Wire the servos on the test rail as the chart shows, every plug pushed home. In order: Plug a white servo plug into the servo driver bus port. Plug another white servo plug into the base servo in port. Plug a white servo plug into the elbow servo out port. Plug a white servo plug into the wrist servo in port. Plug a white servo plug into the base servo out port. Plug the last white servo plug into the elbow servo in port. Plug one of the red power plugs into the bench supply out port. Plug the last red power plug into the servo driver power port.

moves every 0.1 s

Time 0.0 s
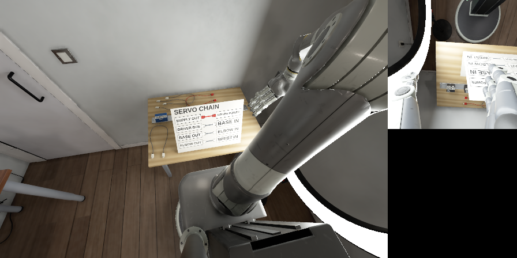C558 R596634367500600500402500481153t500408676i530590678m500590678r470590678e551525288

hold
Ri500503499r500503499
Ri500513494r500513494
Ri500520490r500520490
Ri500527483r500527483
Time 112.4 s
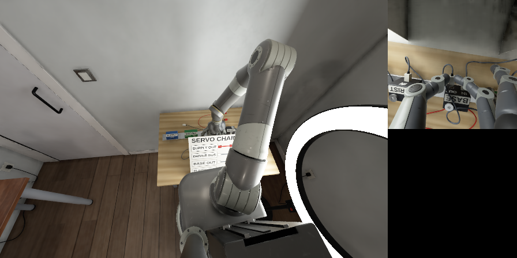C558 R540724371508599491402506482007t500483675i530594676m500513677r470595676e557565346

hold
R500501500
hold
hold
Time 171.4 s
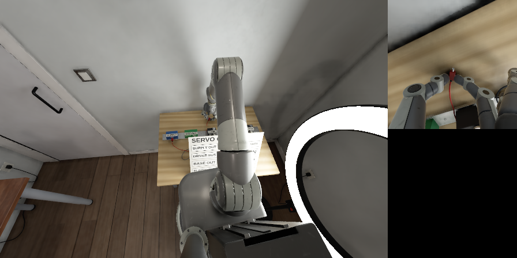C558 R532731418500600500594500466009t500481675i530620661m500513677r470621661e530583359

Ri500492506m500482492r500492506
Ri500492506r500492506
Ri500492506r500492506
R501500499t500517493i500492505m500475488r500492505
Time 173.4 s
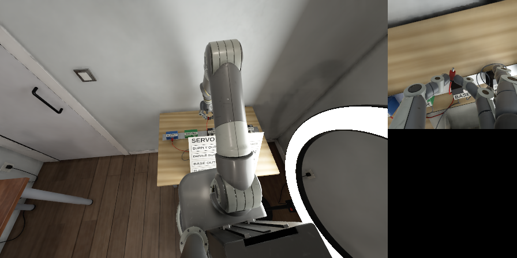C558 R527711404510599498598490485008t500482675i530599675m500513677r470595676e522564348

R485486462497487492500
R485490461498487492500
R484495460499487493500
R483498460499489493500
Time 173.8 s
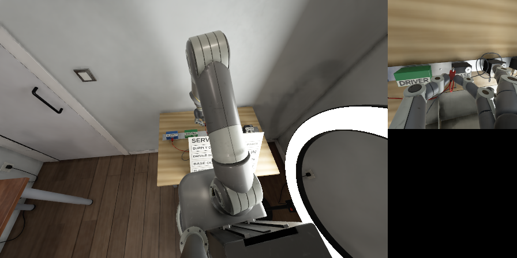C558 R521707386521598500598479505007t500482675i530599675m500513677r470595676e510555338

R481501461499491494500
R478504463499492495500
R474506467500494496500
R469508472500496497500
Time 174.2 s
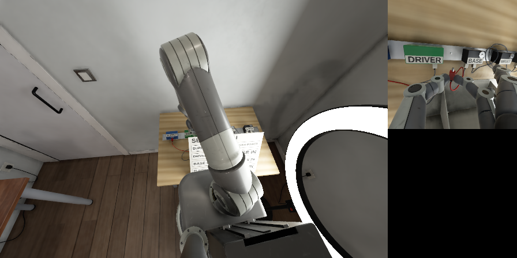C558 R510709371527596503595473515007t500482675i530599675m500513677r470595676e496553328

R466512477499497498500
R465516483e477512494
R468520488e479516499
R472522492e479518502
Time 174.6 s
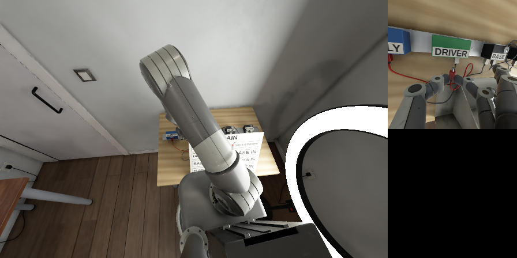C558 R497715364529596502594471517007t500482675i530599675m500513677r470595676e484558325

R480523496e483519505
R488522500e488518506
R494516502e493513506
R498510501e496508504
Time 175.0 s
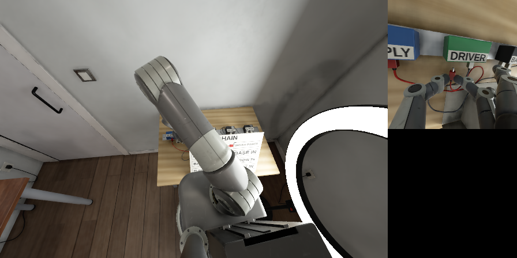C558 R490725364529596502594471517007t500482675i530599675m500513677r470595676e478566327

Re499503502
R500501500
hold
hold
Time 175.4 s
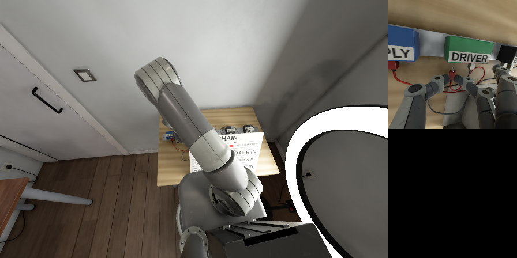C558 R490726364529596502594471517007t500482675i530599675m500513677r470595676e477567328

R500500504501500501500
R500501508
R500501510
R500501508500501500500
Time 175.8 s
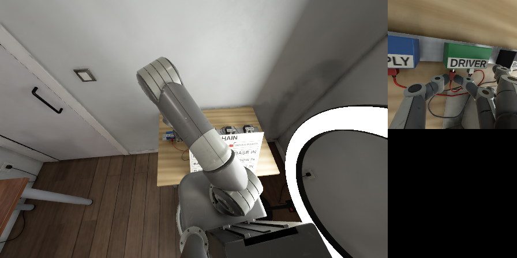C558 R490726366528596503595472517007t500482675i530599675m500513677r470595676e478568329

R500501505
Rt500519491i500499500m500474487
hold
hold
Ri500497501
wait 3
R500499500
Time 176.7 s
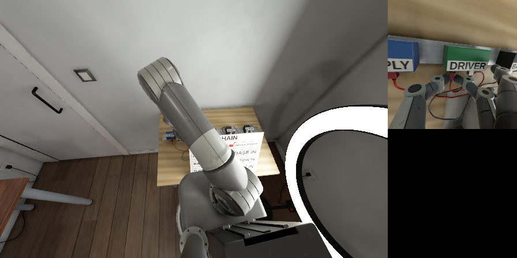C558 R490726368528596503595472516007t500482675i530595676m500513677r470595676e478568329

R500499502
R500500504
R500500505
R500500506
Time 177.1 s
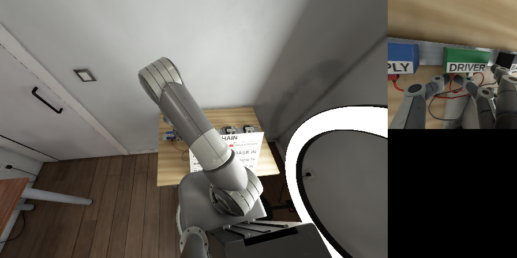C558 R490726369528596503595472516007t500482675i530595676m500513677r470595676e479568330

R500500508
R499500509
R499500509
R500500508
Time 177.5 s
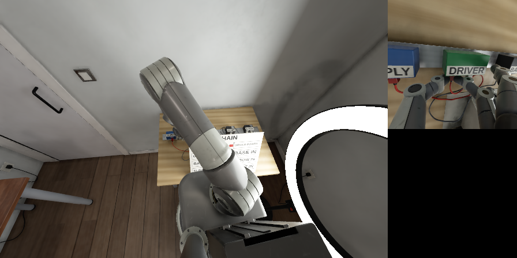C558 R490726371528596502595472516007t500482675i530595676m500513677r470595676e479569331

R500500506
hold
hold
R500500502
R500499500
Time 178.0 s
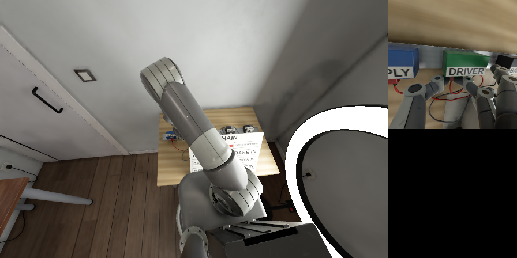C558 R490726371528596502595472516007t500482675i530595676m500513677r470595676e479569331

R500500498
R500500497
hold
hold
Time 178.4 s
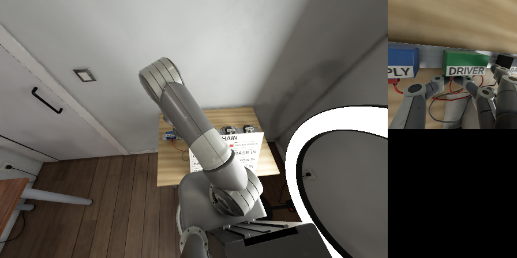C558 R490726370528596503595472516007t500482675i530595676m500513677r470595676e479569330

R501500499t500510496m500486494
R500500500t500499500m500499500
R500499500t500499500m500501500
R499498500t500498500m500502500
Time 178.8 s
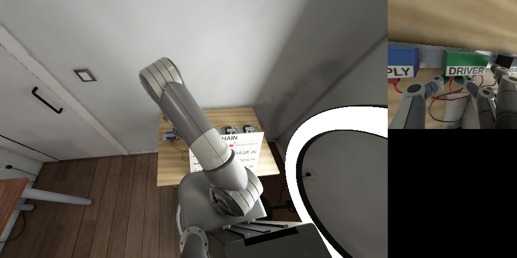C558 R490726370528596503595472516011t500480675i530595676m500515678r470595676e479569330

R499496499t500497500m500503500
R498492498
R498486498t500499500i500505497m500503500r500505497
R498482498t500498500i500516491m500505500r500516492
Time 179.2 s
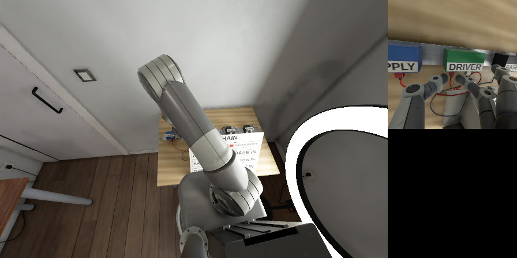C558 R489721370528596503595472516017t500478675i530597675m500518678r470598674e479566328

R500484499t500489500i500520488m500513500r500517491
R502488501t500485500i500519488m500517500r500519488
R506486503t500487500i500514490r500514490e510489498
R510481505i500509493r500511491e515486498
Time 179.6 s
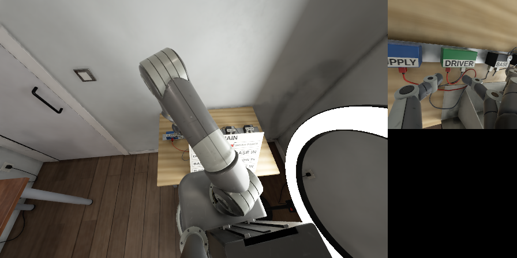C558 R491714370528596503595472516046t500465676i530620661m500534678r470621661e483560326

R518482509i500506495e517487500
R526484513r500503497e519489504
R533482517r500504496e524487505
R539479520e527486504
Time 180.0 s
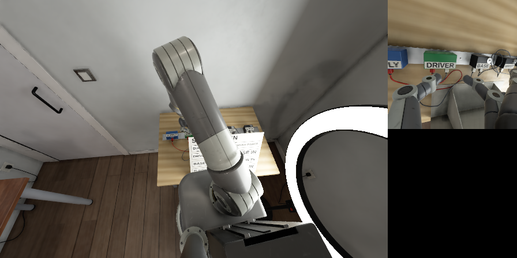C558 R503706377528596503595472516050t500463676i530624657m500535678r470621660e492554327

R539478520r500505496e527487503
R535480518r500503497e525488502
R527481514r500503497
R518482510r500501499
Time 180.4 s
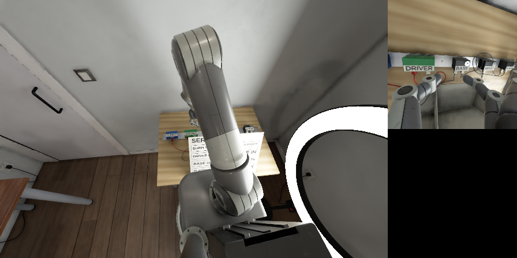C558 R517697384527596503595472516050t500463676i530624657m500535678r470625657e503549328

R509485504
R504490502
R501495501
hold
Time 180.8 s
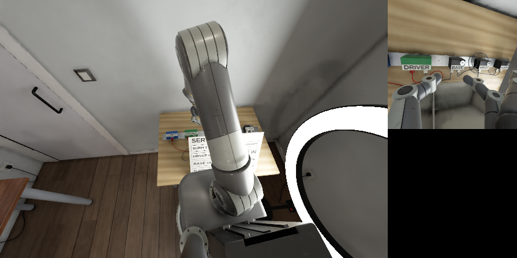C558 R519693385528596503595472516050t500463676i530624657m500535678r470625657e505546326

R500500500
hold
hold
hold
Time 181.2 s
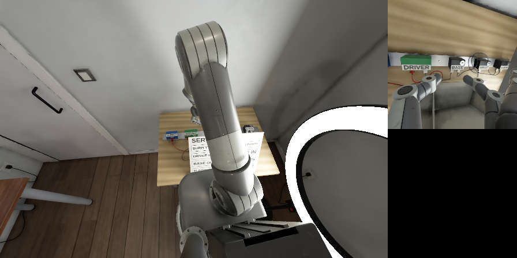C558 R519693385528596503595472516050t500463676i530624657m500535678r470625657e505546326

hold
hold
hold
hold
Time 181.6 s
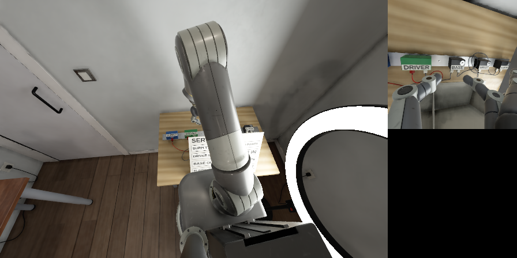C558 R519693385528596503595472516050t500463676i530624657m500535678r470625657e505546326

done
